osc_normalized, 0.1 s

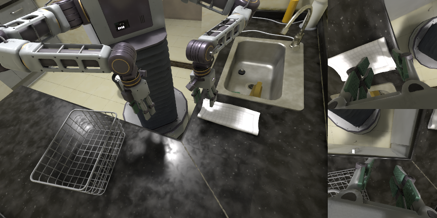R 525 -88 901, 7 1 -100, 84 54 6, 51. L 533 178 834, 12 7 -99, -76 -63 -14, 59. Camera 950 -80 1408, -61 10 -78, 34 93 -14

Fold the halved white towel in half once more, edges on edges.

[0.012, -0.024, 0.012, -0.005, 0.029, 0.082, 0.09, -0.014, -0.028, 0.000, -0.001, 0.009, 0.044, -0.06]
